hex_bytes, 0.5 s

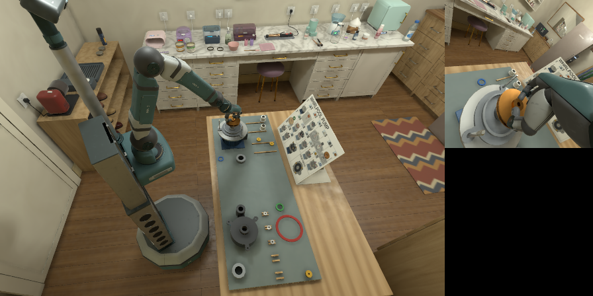R 57 857 884, 0 100 0, 86 0 51, 10, tips 18 29 107, 18 63 109, 6 45 63. Base. Camera 1921, 0 78 63, 100 0 0

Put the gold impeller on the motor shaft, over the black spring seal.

80B7F5855800800800FFF800800800800800800800800800800800800
